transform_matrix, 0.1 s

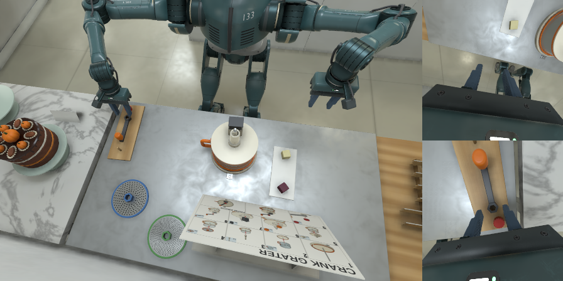R 454 -401 862, 20 0 -98, 8 -100 2, 44. L 405 330 1020, -1 0 -100, 2 -100 0, 44. Base. Camera 839 103 1648, -37 -14 -92, -19 98 -7
right matrix: 0.976 0.080 0.201 0.454 0.082 -0.997 0.001 -0.401 0.200 0.016 -0.980 0.862; gripper: 0.044
left matrix: 1.000 0.019 -0.005 0.405 0.019 -1.000 0.005 0.330 -0.005 -0.005 -1.000 1.020; gripper: 0.044
base: 0.000 0.000 0.000

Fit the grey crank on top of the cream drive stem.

right matrix: 0.976 0.080 0.202 0.455 0.082 -0.997 0.000 -0.401 0.201 0.016 -0.979 0.857
